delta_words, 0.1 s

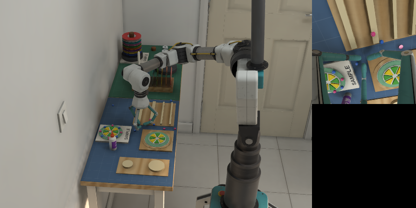R -72 1339 1772, 0 100 0, 66 0 -75, 19, tips 0 -16 168, 14 7 167, -14 8 168. Base. Camera 2099, 0 56 83, 100 0 0

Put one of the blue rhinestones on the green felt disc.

R left 3 up 8 near 2 tipnear 1 cw 2 open 1t500500500i500500500m500500500 B500500500
